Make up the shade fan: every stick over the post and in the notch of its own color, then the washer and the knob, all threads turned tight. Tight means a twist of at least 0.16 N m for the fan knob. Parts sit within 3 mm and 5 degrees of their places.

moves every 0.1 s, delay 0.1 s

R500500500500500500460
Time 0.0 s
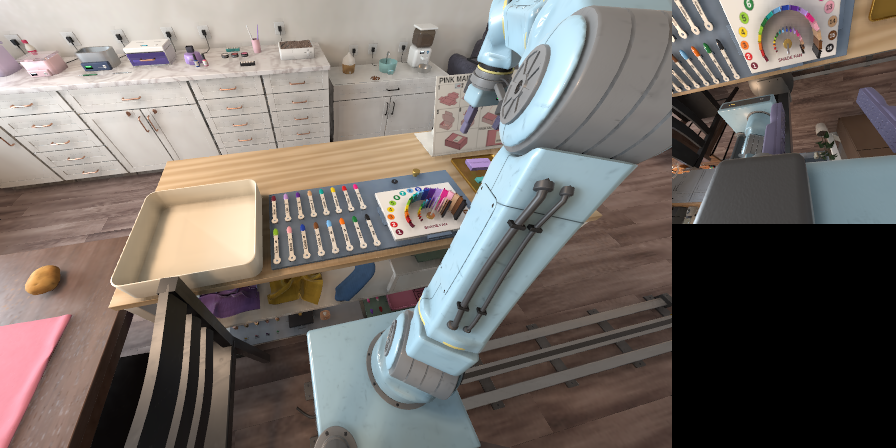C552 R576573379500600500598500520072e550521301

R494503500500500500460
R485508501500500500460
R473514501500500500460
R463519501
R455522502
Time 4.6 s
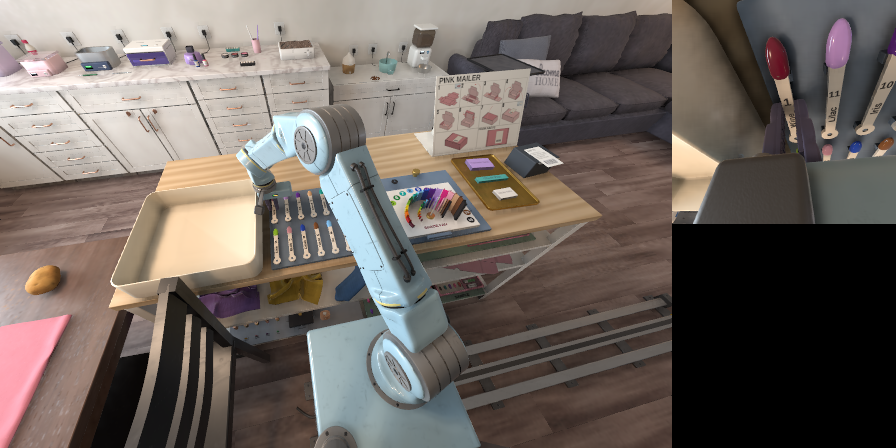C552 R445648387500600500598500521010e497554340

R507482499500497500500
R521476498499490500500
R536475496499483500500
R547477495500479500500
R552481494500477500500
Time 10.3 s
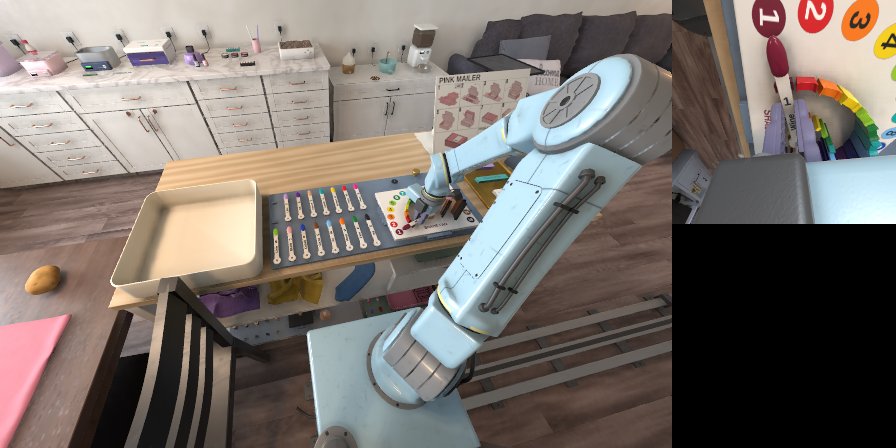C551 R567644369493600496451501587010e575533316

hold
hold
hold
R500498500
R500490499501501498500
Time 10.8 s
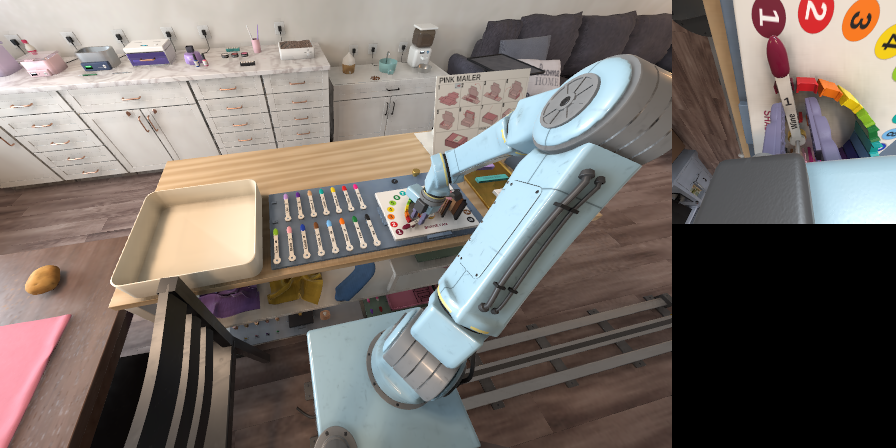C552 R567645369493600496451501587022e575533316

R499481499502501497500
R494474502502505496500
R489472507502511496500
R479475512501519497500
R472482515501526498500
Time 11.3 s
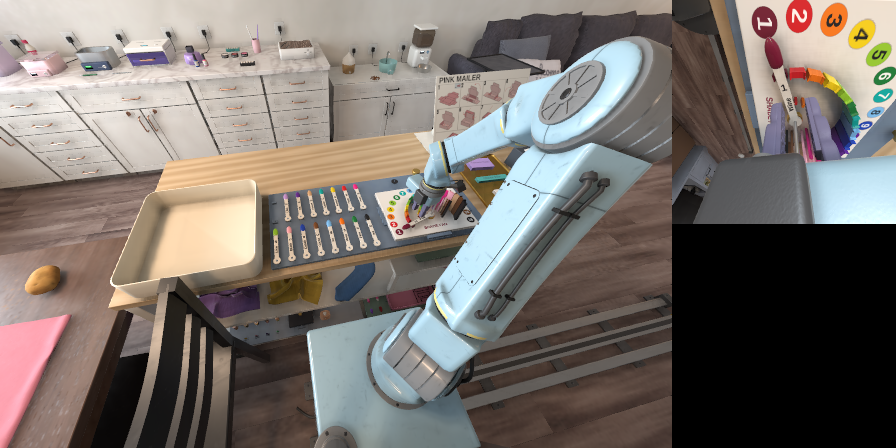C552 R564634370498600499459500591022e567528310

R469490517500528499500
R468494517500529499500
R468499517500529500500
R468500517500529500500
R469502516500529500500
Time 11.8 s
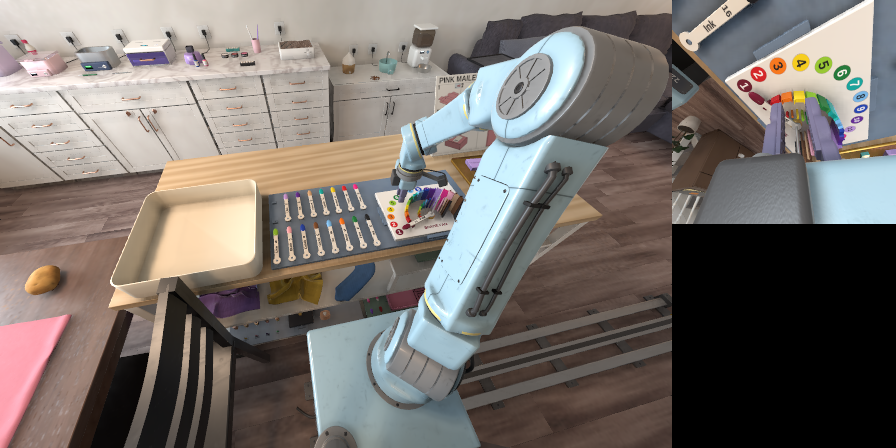C552 R548629379500600500509500600022e556527315

R468504516500529500500
R467505517500529500500
R469506517500529500500
R468508516500530499500
R468509516500529499500
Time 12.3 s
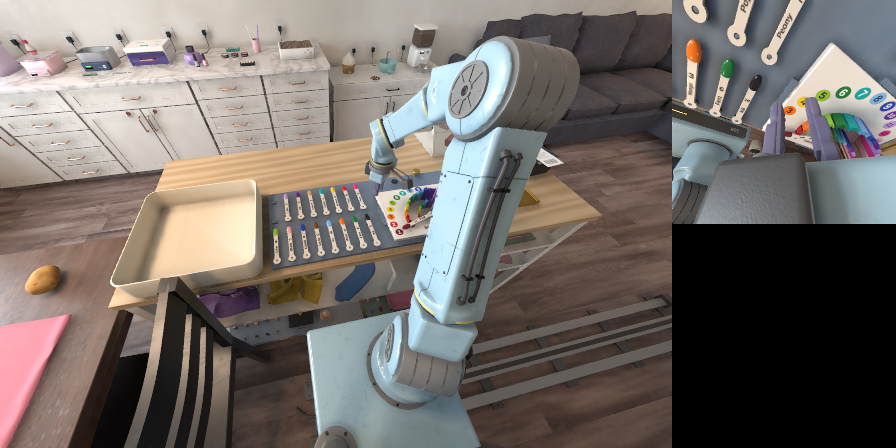C552 R530631388500600499560501580022e547531324

R469511516500528500500
R470513517500528500500
R470516516501527500500
R473518514501525500500
R482517509500517500500
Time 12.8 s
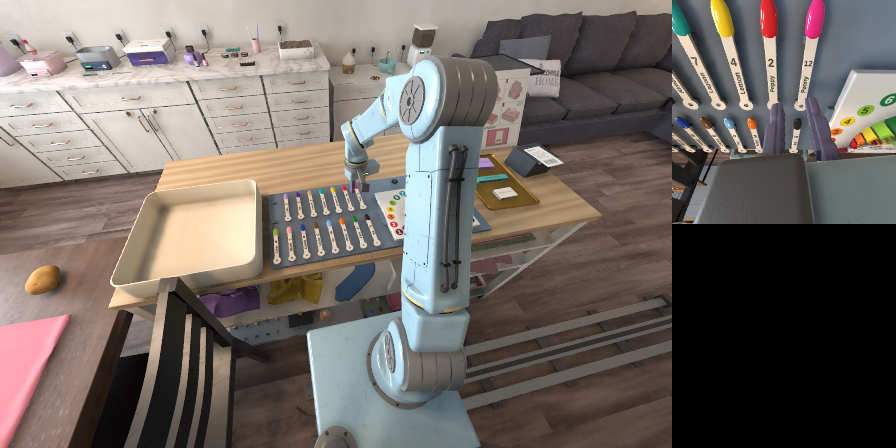C552 R513637397500600500592500538022e535538334

R490515505500510500500
R496509503
R498503501500501500500
hold
hold
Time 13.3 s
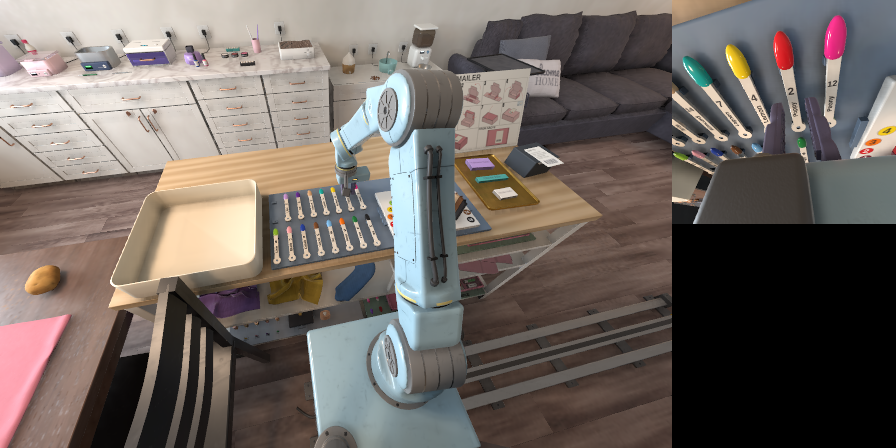C552 R508644400500600500598500521022e529542339

R502507500
R503514500500499500500
R503512500
R502506500500500500478
hold
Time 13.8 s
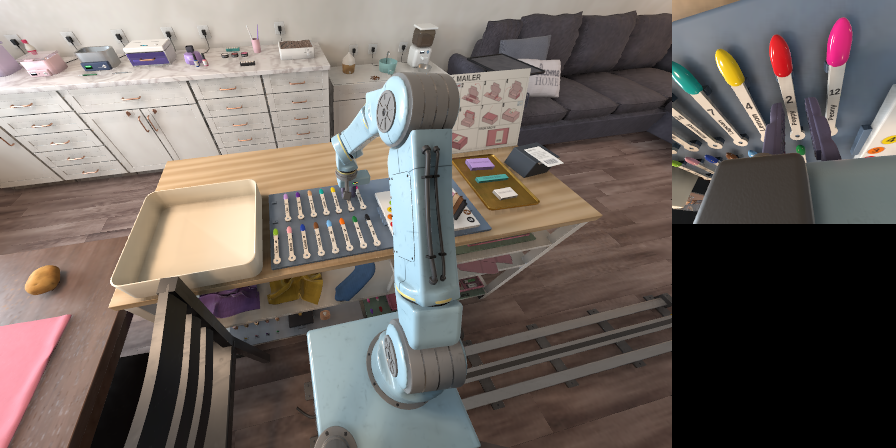C552 R508648399500600500598500521022e530544341

hold
hold
hold
hold
R500498500
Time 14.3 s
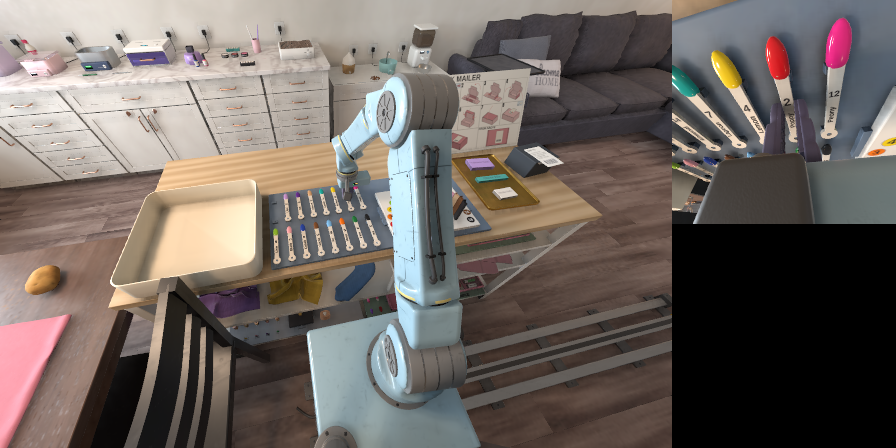C552 R509648400500600500598500521011e530544341

R502491499500498500500e506495496
R505482497500495500500
R516475492500488500500
R526472487500479500500
R533473484500474501500
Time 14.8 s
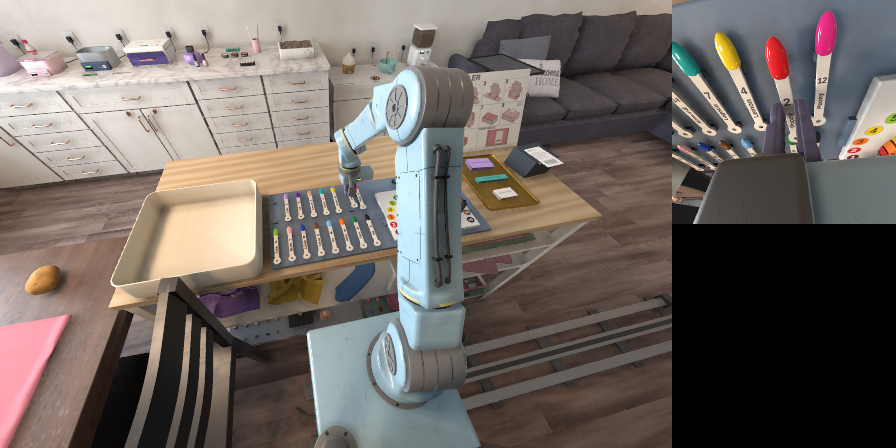C552 R512641398500600500595500530010e534540337

R536476483500471500500
R536479483500470500500
R536481482499470500500
R537482482499470500500
R537484482500470500500
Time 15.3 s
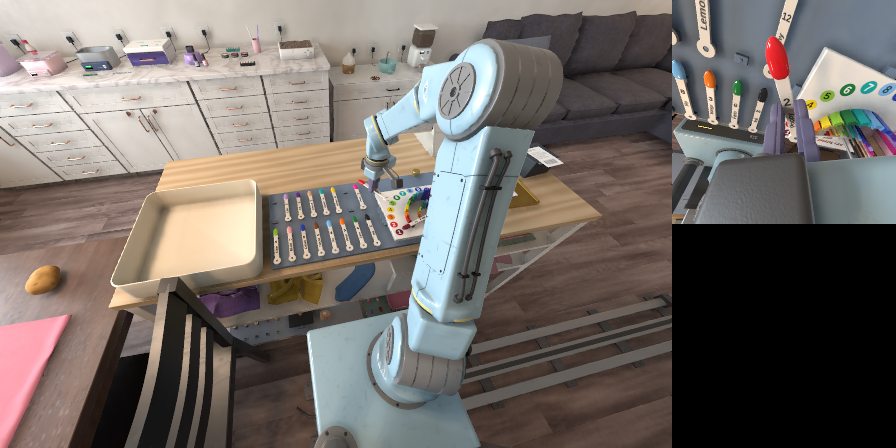C552 R531629389500600500567500574010e547531324

R537486482500470500500
R537487482500470500500
R536489483500470500500
R536490483500470501500
R535494483499471501500
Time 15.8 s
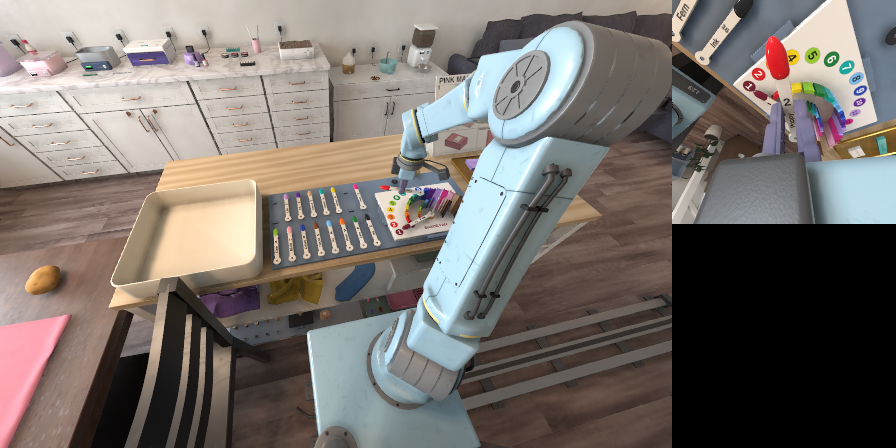C552 R551621379500600500517500599010e555525310

R532499484499474500500
R524505489500480500500
R515509493500488500500
R506507497500495500500
hold
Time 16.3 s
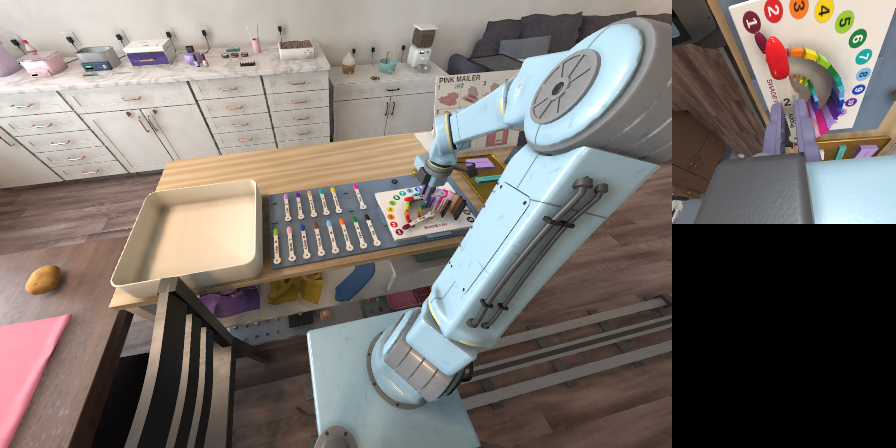C552 R565621372500600499476501597010e560524305

hold
hold
R499501500500499500500
R498503501500498500500
R498505501500498500500
R499508500
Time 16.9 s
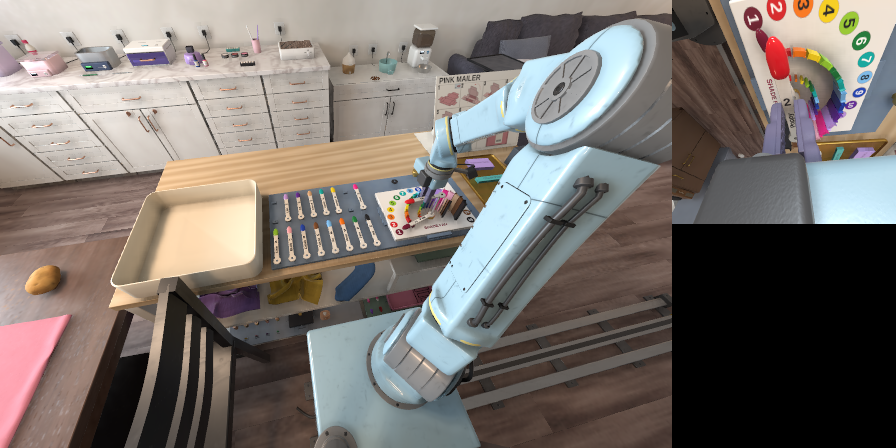C552 R565622372500600500473500596010e561524305

R500515500
R500521500
R500528500
R500531500
R500529500
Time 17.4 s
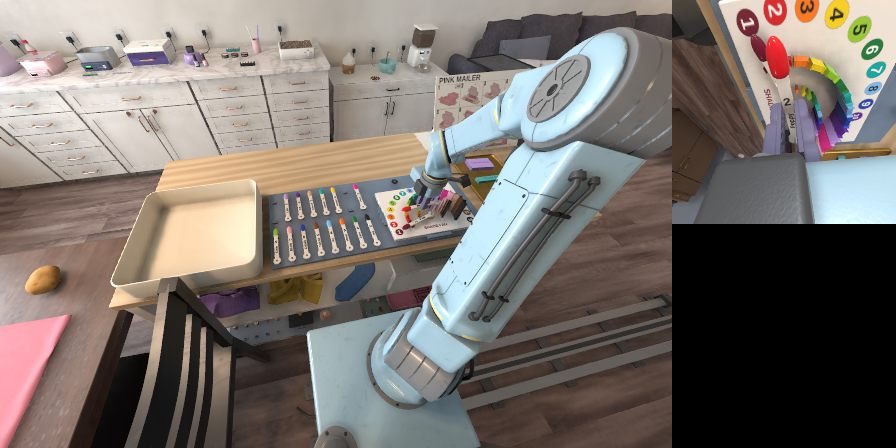C551 R565632372500600500473500596011e564527311

R500524500
R500516500
R500510500
hold
hold
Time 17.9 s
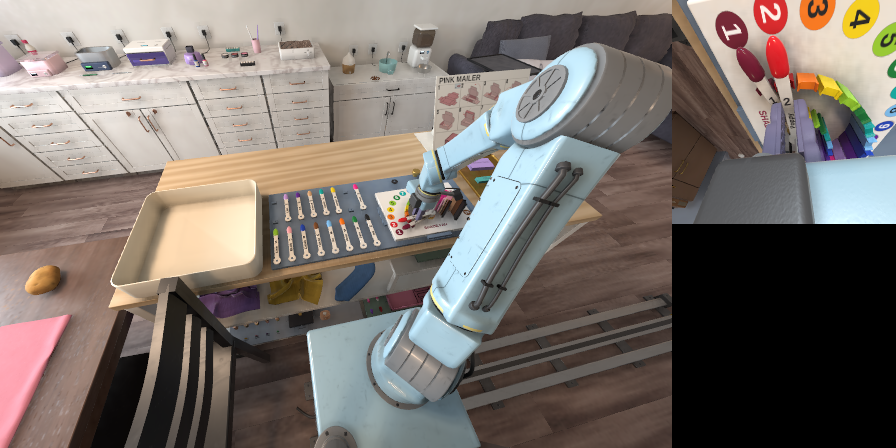C552 R565643372500600500473500596010e567531317

hold
R500500500500500500511
hold
hold
hold
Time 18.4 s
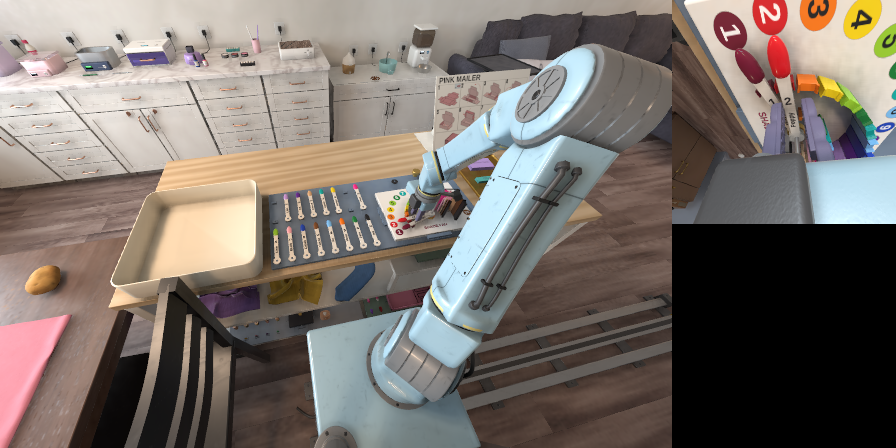C552 R565643372500600500473500596022e567531317

R500496500
R500489499
R495485498500504500500
R486484496500511500500
R477487495500518500500
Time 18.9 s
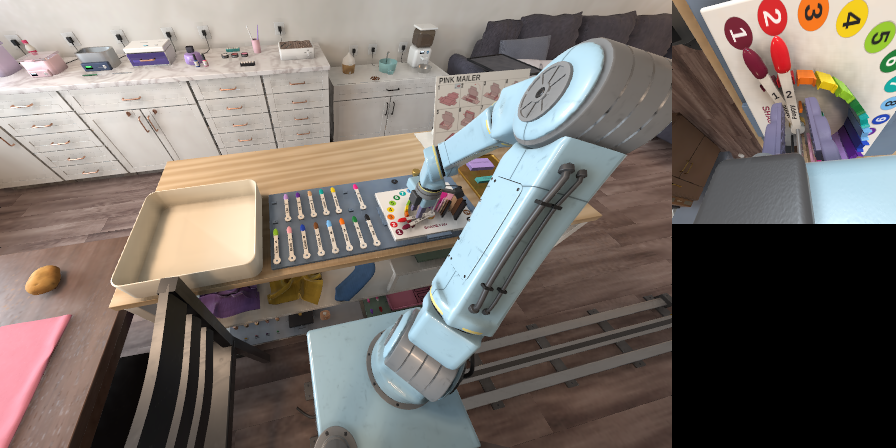C552 R563639371500600500477500597022e565530315

R470492494500524500500
R466497494500527500500
R465499493500527499500
R465501493500527499500
R465502493500528500500
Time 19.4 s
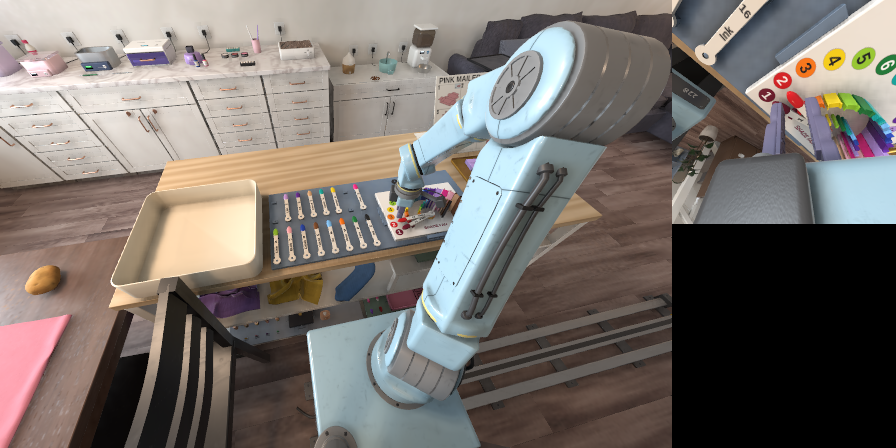C552 R546636368500600500523500597022e554526312

R466503493499528500500
R466504494500527500500
R464505494500527500500
R465505493500528500500
R466506493500528500500
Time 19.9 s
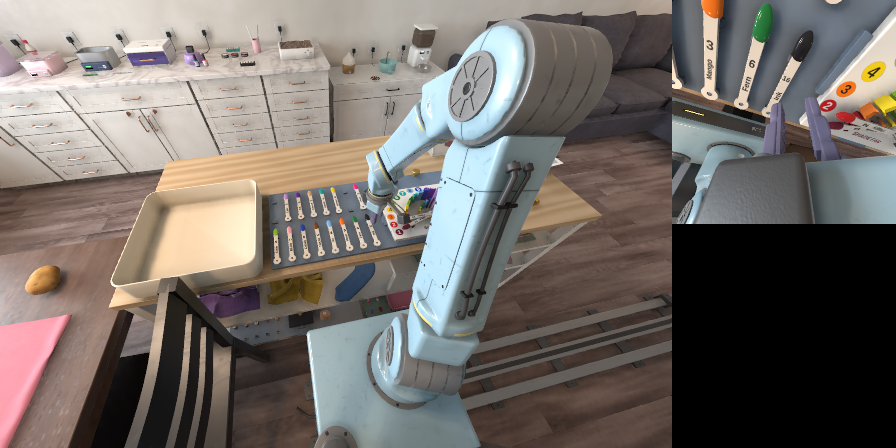C552 R527638364500600500568500573022e543525313

R465507493500528500500
R467508494500527500500
R468508494500525500500
R473508494500521500500
R482507496500515500500
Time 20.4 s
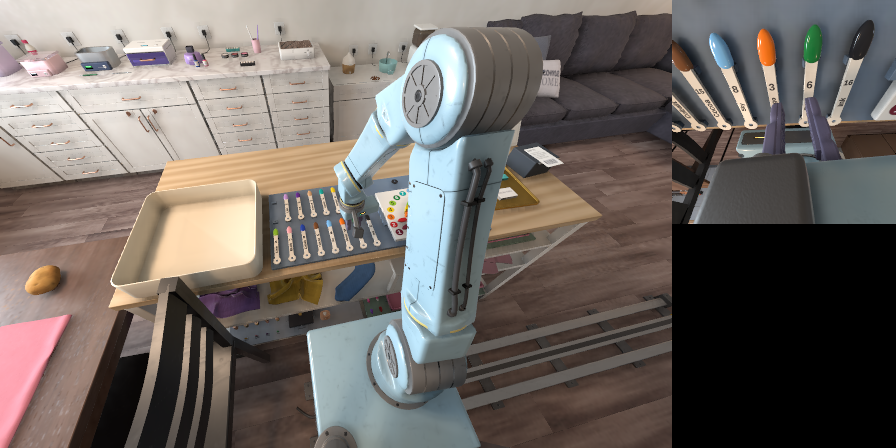C552 R509642361500600500595500531022e531526315

R490505498500508500500
R496502500500503500500
hold
hold
hold
R500508500
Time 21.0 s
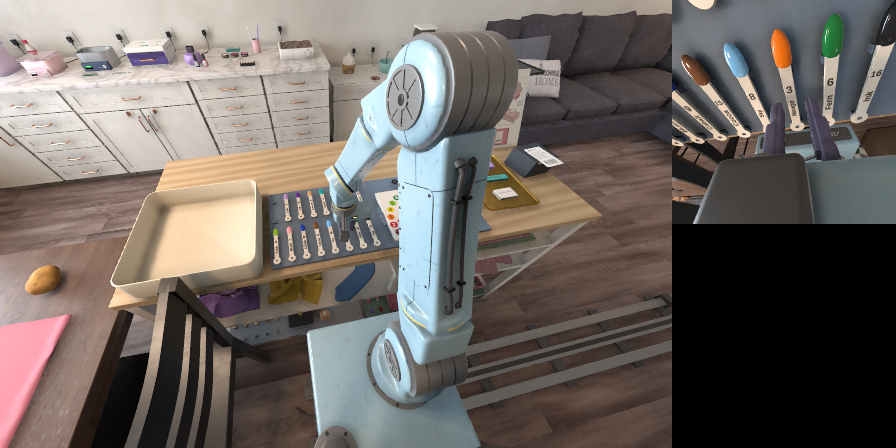C552 R505644360500600500598500521022e527527316

R501515500
R501513501
R502505500500500500478
R501501500
hold
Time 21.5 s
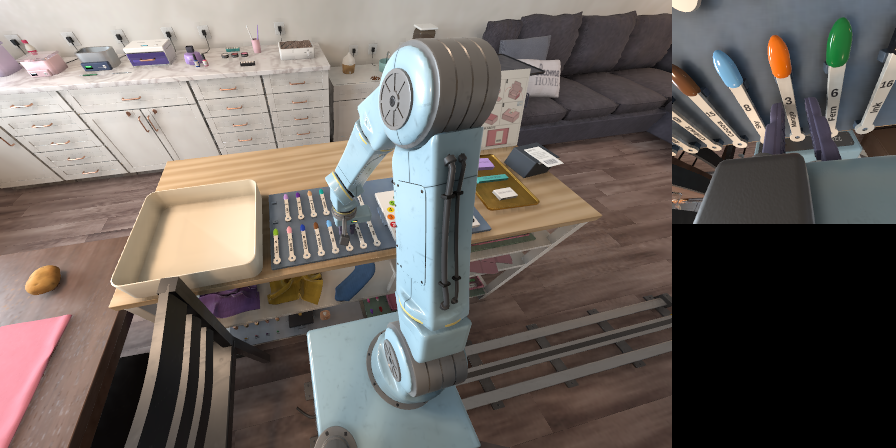C552 R506648360500600500598500521021e526529320

hold
R500500500
hold
R500499500
R502490500500499500500
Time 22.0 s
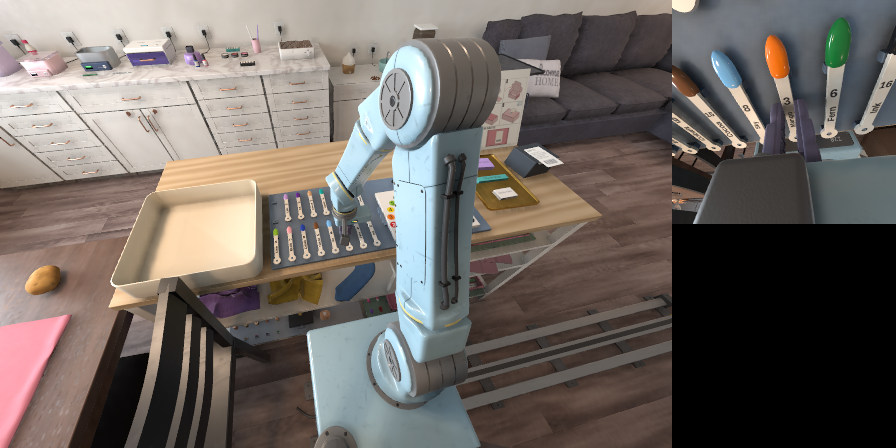C552 R506648360500600500598500521010e526529320

R506479501500496500500
R518470504500488500500
R531467508500479500500
R539470510500474501500
R543474511500471501500
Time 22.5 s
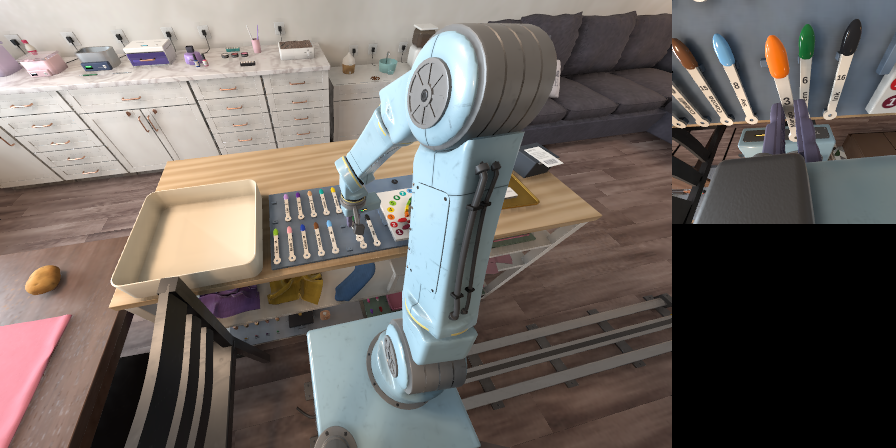C552 R513636362500600500593500538010e533524311

R544479512500470500500
R544482512500470500500
R544485511500470500500
R544487510500470500500
R545489511500470500500e520502499
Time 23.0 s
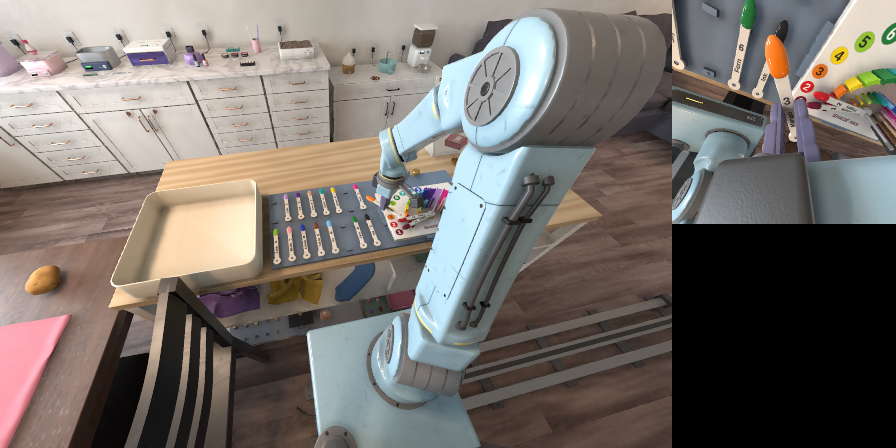C552 R537625368499600500559500580010e544522305

R543491511500471500500e521503502
R542493511500471500500
R538496510500474500500
R528502507500481500500
R517505504501488500500
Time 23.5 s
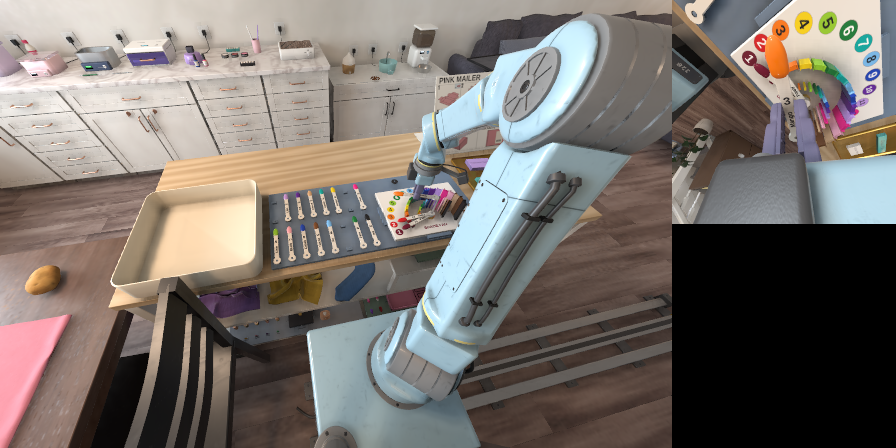C552 R560620374500600499510501600010e555524306

R507504502501494500500
R503501501500498499500
hold
R499500500500500500500
hold
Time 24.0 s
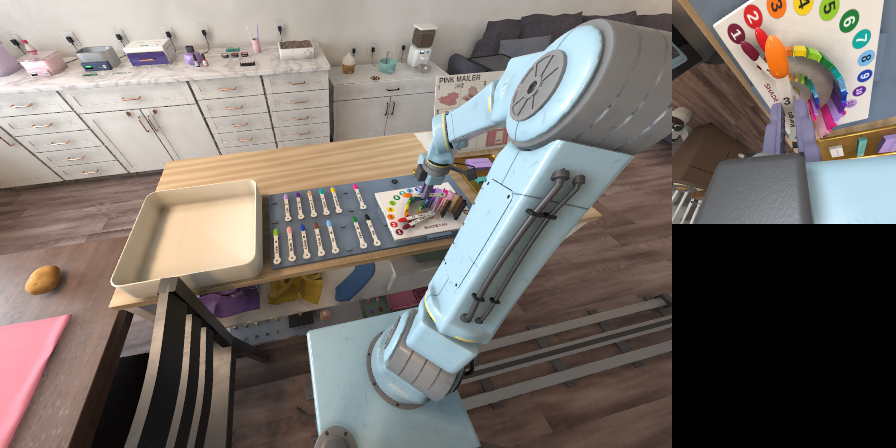C552 R565622375500600500498500600010e557525308

R500500500
R499501501
R499503502
R499505501
R500508500
R500514500
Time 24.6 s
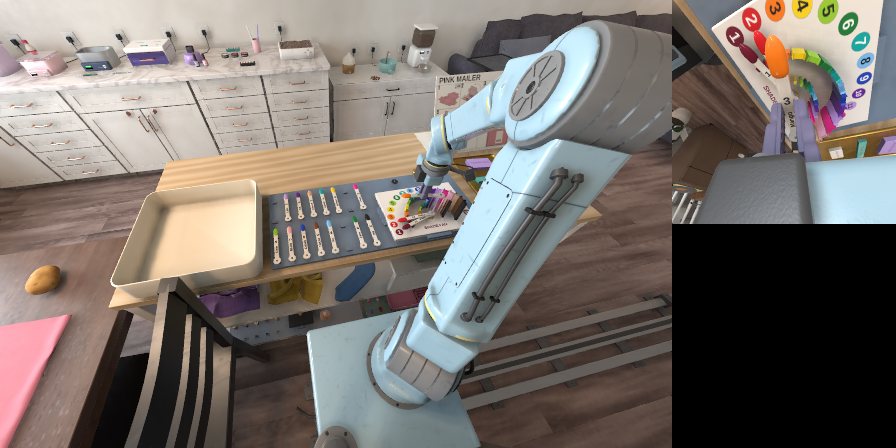C552 R565623375500600500498500600010e557525309

R500520500
R500526500
R500530500
R500528500
R500522500
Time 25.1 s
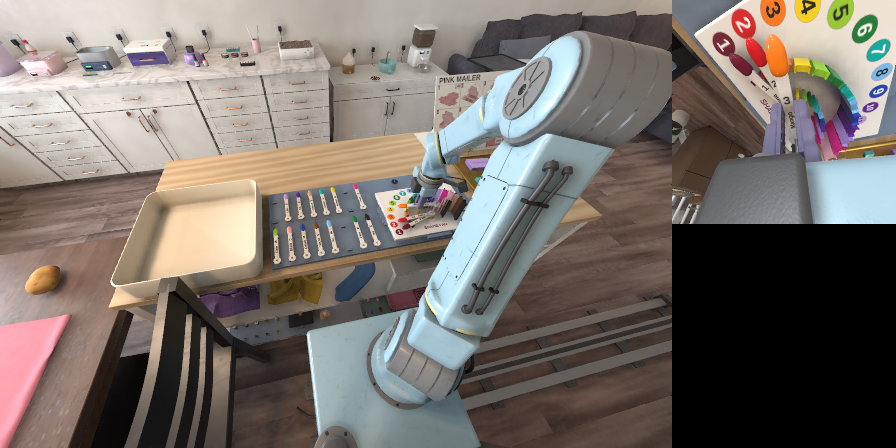C552 R564635375500600500498500600010e560528315

R500515500
R500510500
hold
hold
R500501500499500500511
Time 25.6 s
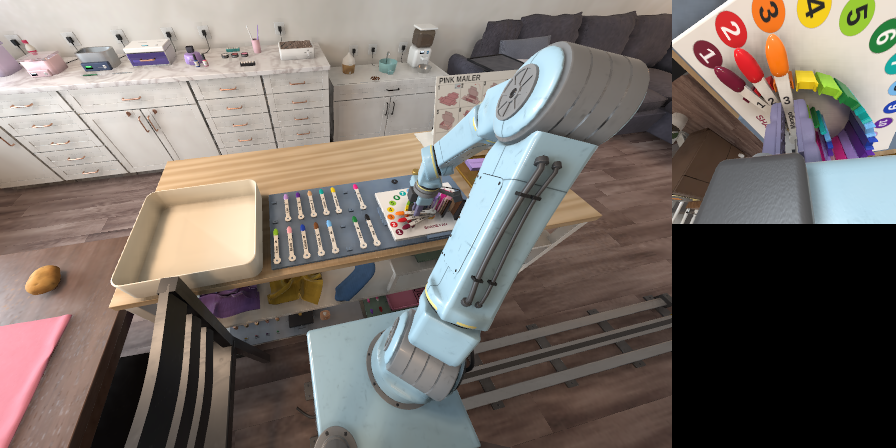C552 R564642375500600500499500600010e562531320

hold
hold
hold
R499499500
R499492499
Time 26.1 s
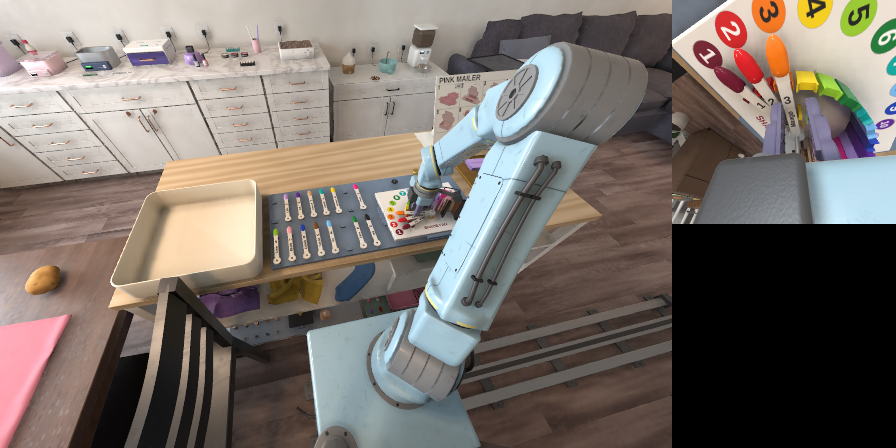C552 R564642375500600499499501600022e562531320

R498482499
R492473502501505500500
R483468506500511500500
R469473510500518500500
R458482514500525499500
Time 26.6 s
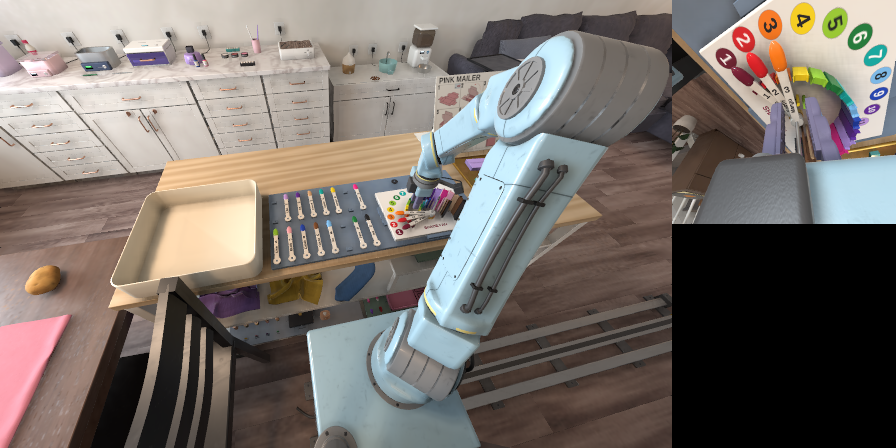C552 R561632376500600500506500600022e558527314

R452493516500528499500
R451500516500529500500
R452505516500529501500
R452508516500528500500
R452512516500528500500
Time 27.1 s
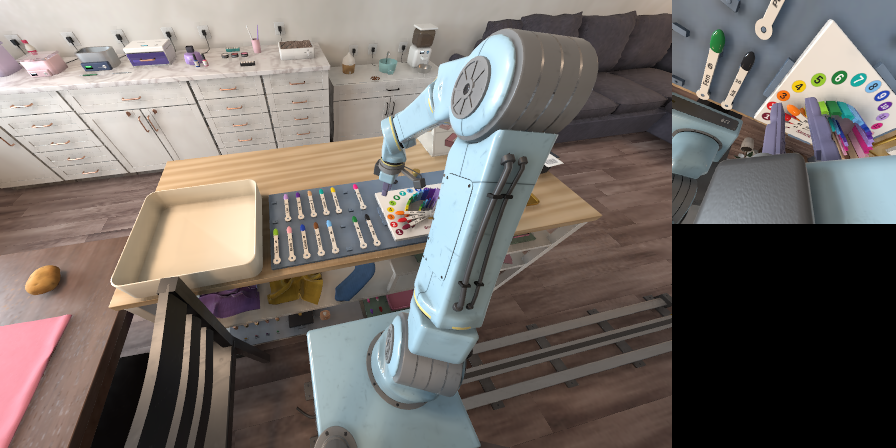C552 R536628384500600500554500584022e545528319

R452514516500528500500
R452516516500529500500
R454518515500528500500
R457520514500526500500
R463520512500522500500
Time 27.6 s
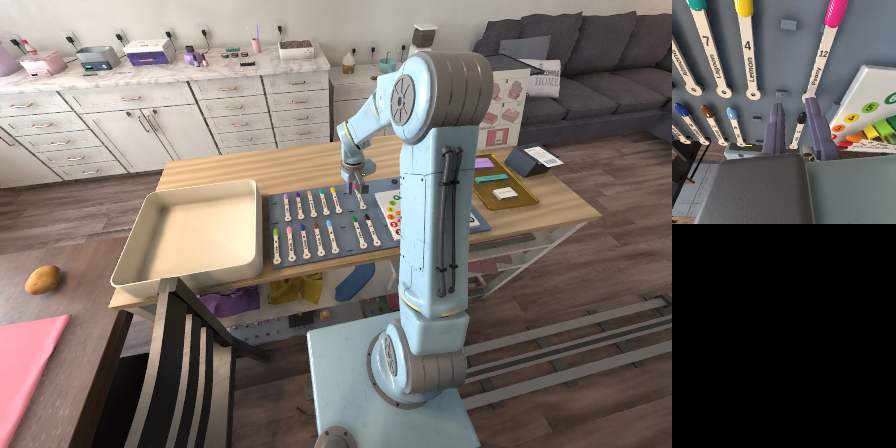C552 R510636393500600500589500545022e530535331

R475516508500515500500
R485513505500509500500
R493507502500505500500
hold
hold
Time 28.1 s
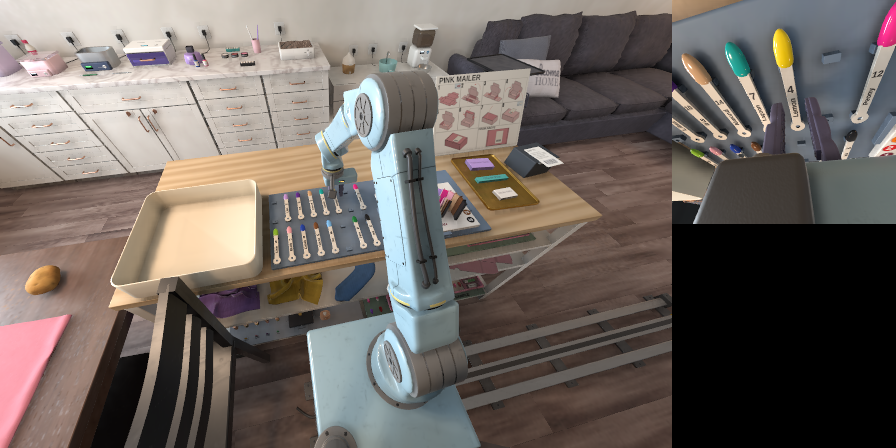C552 R497644397500600499598500521022e520542337

hold
R501508501500499500500
R502514501
R502513501500499500500
R502506500500499500478
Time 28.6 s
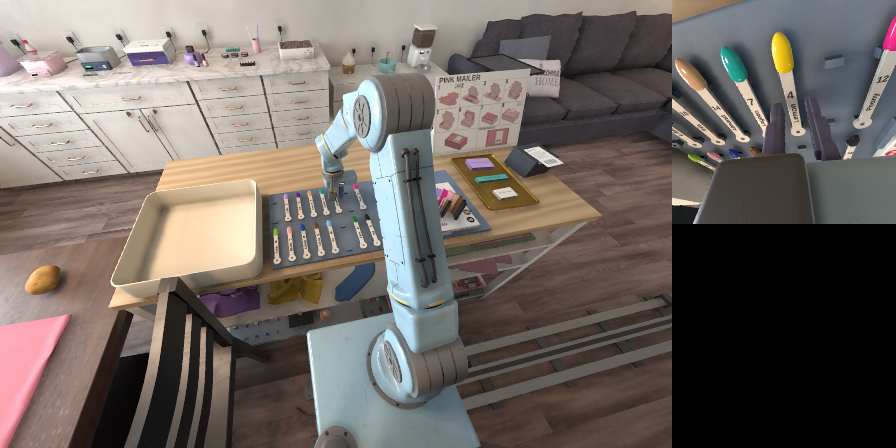C552 R498647397500600499598500521022e520543339

hold
R501500500
hold
hold
hold
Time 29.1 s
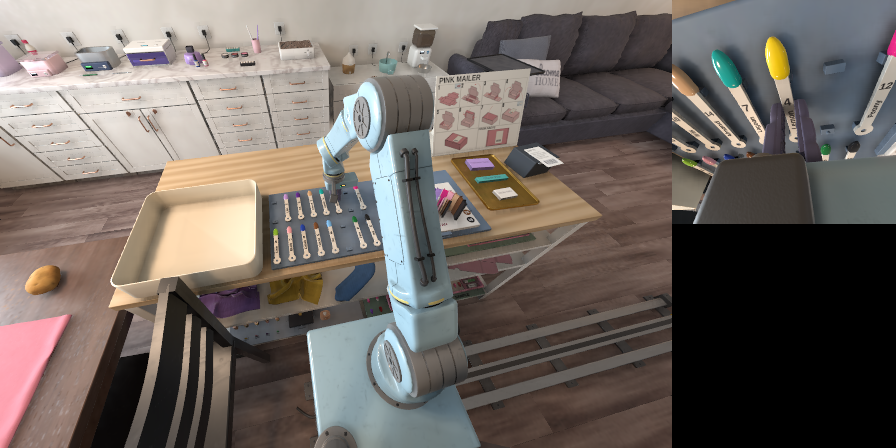C552 R498648397500600499598500522011e520544340

R500498500
R502489500
R506479499500497500500
R519472494500491500500
R533468490500484500500
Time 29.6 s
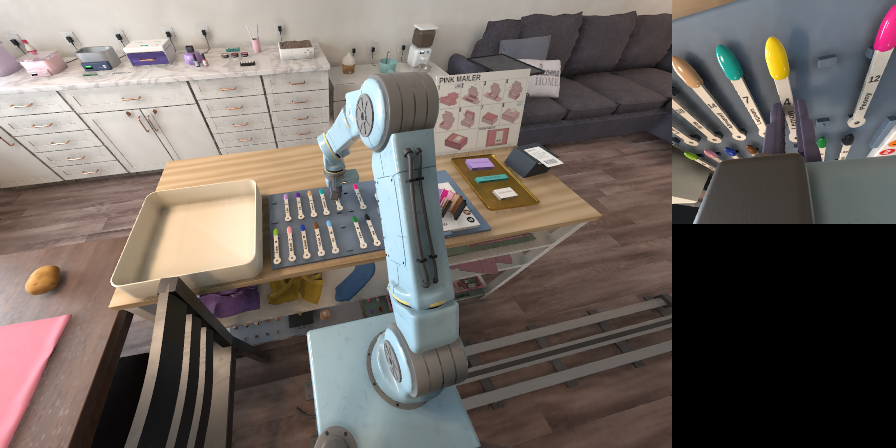C552 R499644397500600500597500524010e522542337

R542470488500480501500
R547475487500477500500
R550479486500476500500
R550481485500475500500
R551484485500475500500
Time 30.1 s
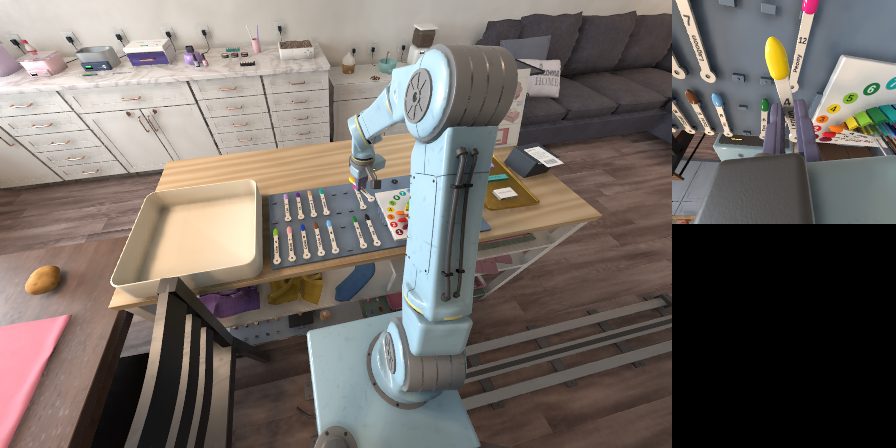C552 R522629391500600500582500558010e537531325

R551486485500475500500
R552488485499475500500
R551490486499475500500
R548494486500476500500
R544496487500479500500
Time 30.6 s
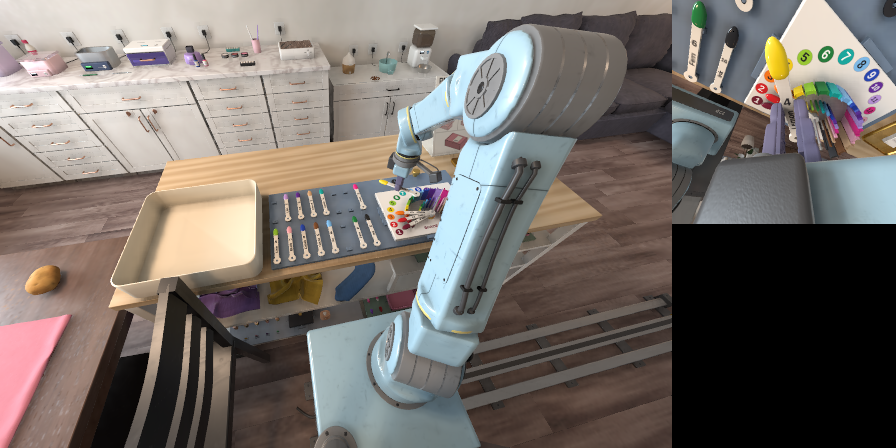C552 R550622383500600499547501588010e550526314

R531501491500485500500
R519505495500490500500
R509504498
hold
hold
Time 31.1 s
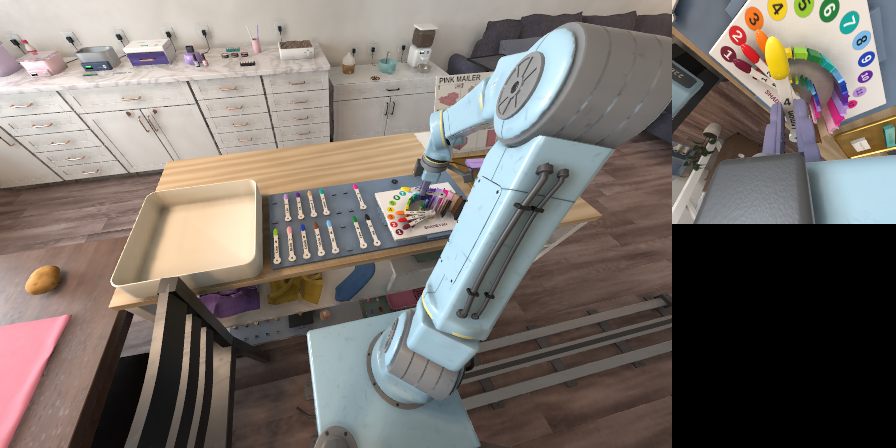C552 R565622378500600500523500597010e555526311

R500500500
hold
R499501501500499500500
R498503502
R498506502
R500508501
R500513500
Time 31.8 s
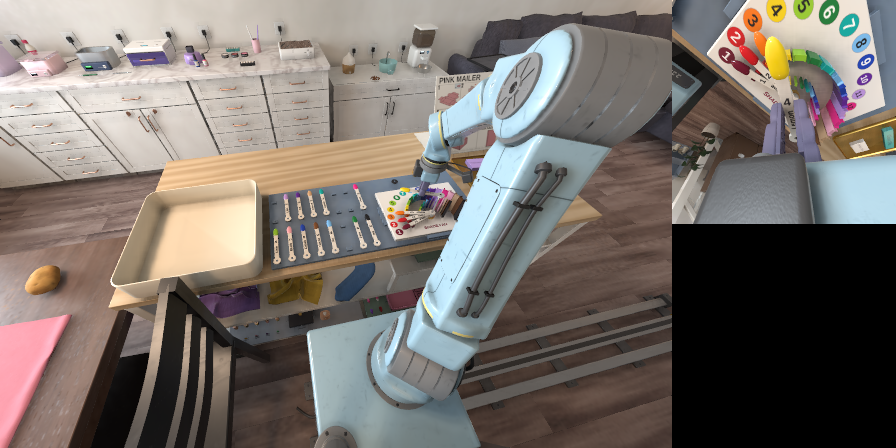C552 R564623379500600499523500597010e556526312

R500518500
R500524500
R500528500
R500526500
R500521500
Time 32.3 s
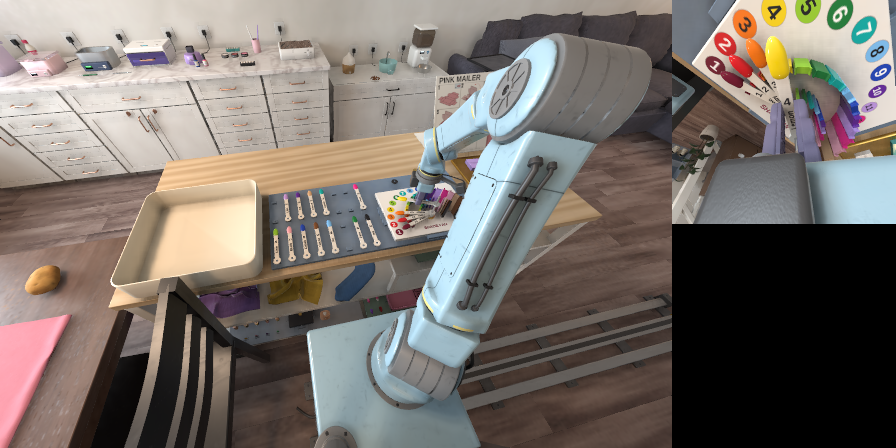C552 R564634379500600499523501597010e558529318

R500514500
R500508500
R500504500
hold
hold
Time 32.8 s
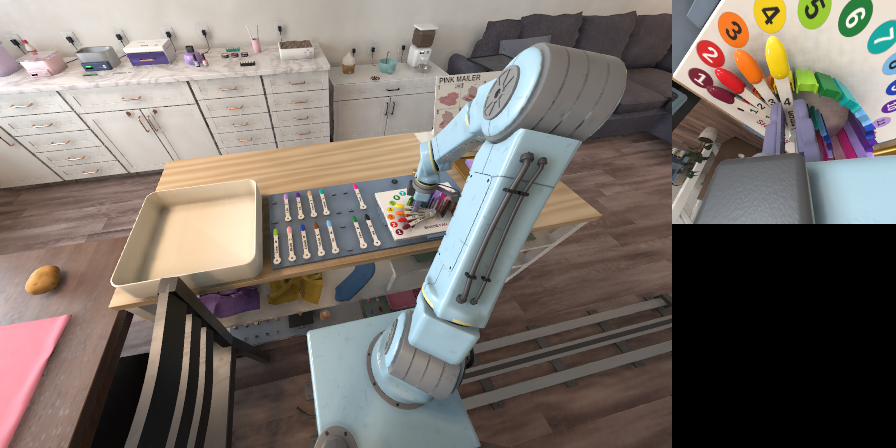C552 R564641379500600500523500597010e559532322

hold
R500500500500500500511
hold
hold
hold
R500495499
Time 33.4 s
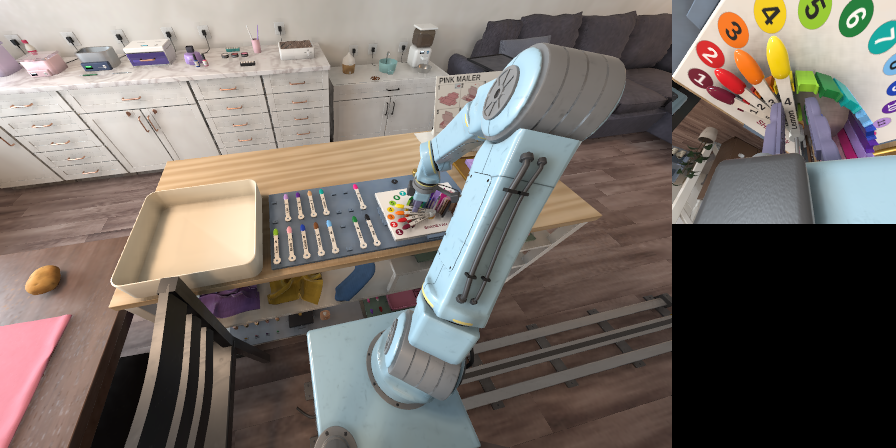C552 R564641379500600500523500597022e559532322

R499488499
R491483497500503500500
R479481494500507500500
R465484490500510500500
R455490488500513500500
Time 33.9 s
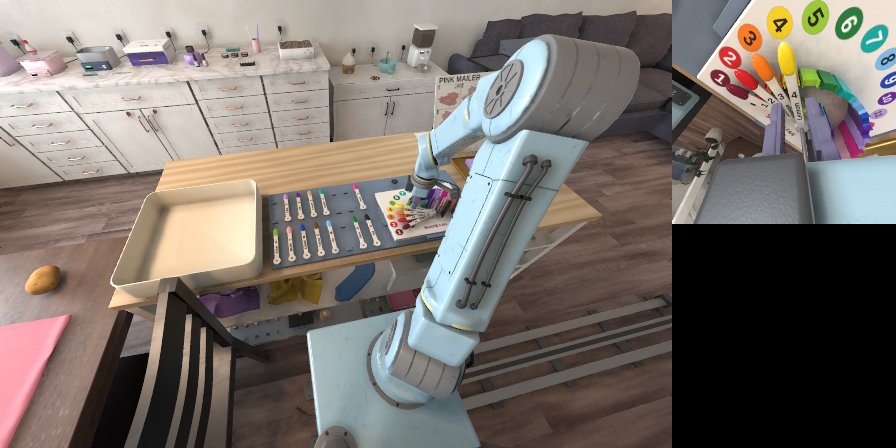C552 R560635377500600500528500596022e555528317

R449495487500515500500
R448498486500515500500
R447500486500515500500
R448502486500515500500
R447503486500515500500
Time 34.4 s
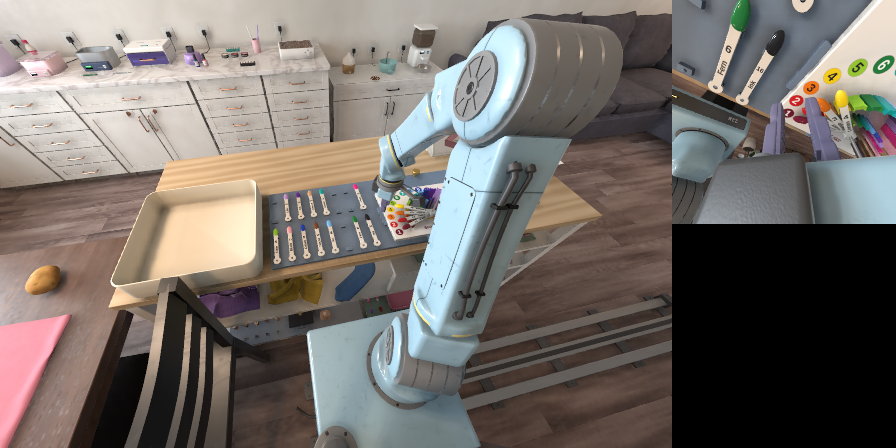C552 R533632370500600500552500586022e542524312

R448504486500515500500
R448505486499515500500
R448506486499516500500
R448506487500516500500
R448506487500516500500
